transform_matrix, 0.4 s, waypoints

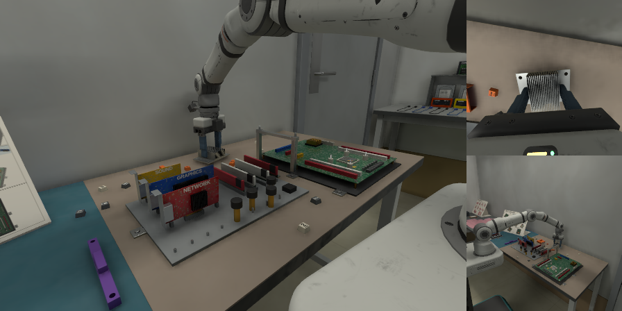R 794 -78 23, 0 1 -100, 35 -94 -1, 61. Base. Camera 83 274 268, 81 -50 -32, -54 -84 -3
matrix: 0.936 0.352 0.004 0.794 0.352 -0.936 0.007 -0.078 0.007 -0.005 -1.000 0.023; gripper: 0.061
base: 0.000 0.000 0.000

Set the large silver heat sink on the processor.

matrix: 0.936 0.352 0.005 0.794 0.352 -0.936 0.007 -0.079 0.007 -0.005 -1.000 0.030; gripper: 0.047
